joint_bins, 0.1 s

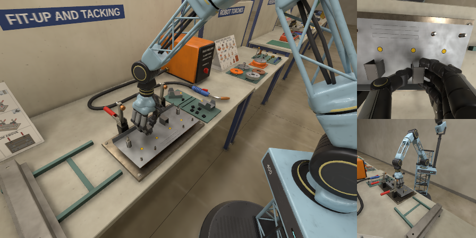R joints 40 36 17 105 -10 40 -72, 648 -278 897, 3 5 -100, 58 81 6, 22, tips 0 -20 175, 30 15 177, 0 25 179, -30 15 177. Torso joints 477. Base. Camera 472 284 1433, 4 -77 -64, -99 -10 5

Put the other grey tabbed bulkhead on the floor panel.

132 129 131 128 131 128 124 12 128 128 128 128 128 128 128 128 128 128 128 128 128 128 128 128
